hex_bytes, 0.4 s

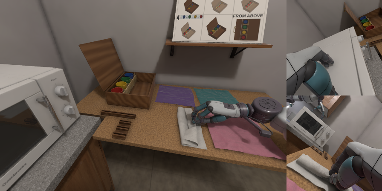R 252 384 403, -61 76 23, -76 -64 13, 0, tips 22 47 153, 30 62 155, 6 60 153. L -486 114 153, 0 100 0, 20 0 -98, 119, tips 21 14 152, 30 -130 154, 6 -130 154. Base. Head -12 31. Camera 1327, 0 52 85, 100 0 0

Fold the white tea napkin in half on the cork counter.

7FE8097F3800800800FFF7FF7A68198028608197FD84F80E800800800800800800000800800800800800800800800800800800800800800
